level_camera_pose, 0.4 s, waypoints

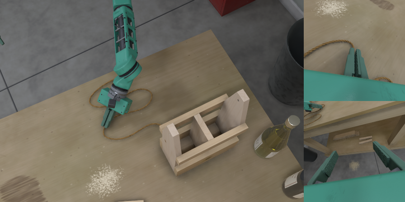R -680 1123 702, 47 59 -66, -84 6 -54, 104. L -213 1181 391, -40 59 -70, -87 0 49, 4. Camera 1188, -3 92 39, 100 3 0
R330781425547559434416506446104 L447795348460559430413500549004

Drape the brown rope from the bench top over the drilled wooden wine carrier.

L447783347459559430414500551000
